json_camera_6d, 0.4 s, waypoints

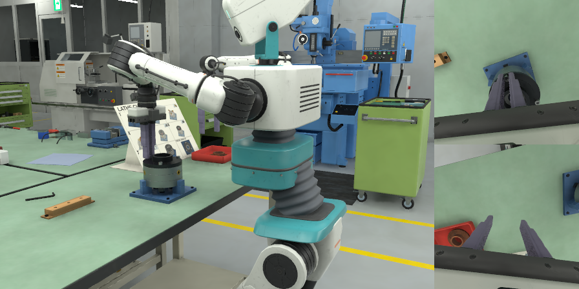R -30 -59 1718, 0 98 20, -77 13 -62, 64. L -236 35 1493, 0 98 19, 66 -15 73, 12. Base. Camera 1256, 0 -98 -20
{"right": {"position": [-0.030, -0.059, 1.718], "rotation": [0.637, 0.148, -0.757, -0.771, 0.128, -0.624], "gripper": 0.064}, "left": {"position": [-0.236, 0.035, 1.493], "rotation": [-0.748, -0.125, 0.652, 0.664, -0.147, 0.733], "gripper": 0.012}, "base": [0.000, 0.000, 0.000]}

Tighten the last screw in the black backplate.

{"right": {"position": [-0.030, -0.059, 1.718], "rotation": [0.637, 0.149, -0.756, -0.771, 0.129, -0.624], "gripper": 0.065}, "left": {"position": [-0.236, 0.036, 1.493], "rotation": [0.124, -0.194, 0.973, 0.992, 0.022, -0.122], "gripper": 0.000}, "base": [0.000, 0.000, 0.000]}
